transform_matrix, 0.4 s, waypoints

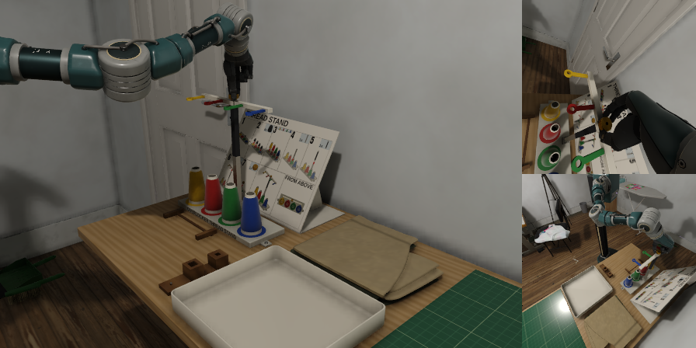R 629 -485 1150, 2 -1 -100, 89 45 2, 23, tips 15 28 125, 24 68 126, 6 65 125, -10 40 65, -21 39 58. Base. Camera -473 -1095 1384, 84 41 -35, 43 -90 -2
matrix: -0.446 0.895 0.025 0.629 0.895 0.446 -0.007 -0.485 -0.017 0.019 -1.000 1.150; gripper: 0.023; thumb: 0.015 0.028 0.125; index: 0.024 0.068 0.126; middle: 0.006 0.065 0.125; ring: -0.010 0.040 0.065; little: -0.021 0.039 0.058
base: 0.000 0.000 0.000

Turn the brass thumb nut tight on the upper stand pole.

matrix: -0.515 0.857 0.022 0.629 0.857 0.515 -0.011 -0.484 -0.021 0.013 -1.000 1.149; gripper: 0.006; thumb: 0.016 0.041 0.121; index: 0.023 0.061 0.124; middle: 0.006 0.060 0.123; ring: -0.010 0.040 0.064; little: -0.021 0.039 0.057
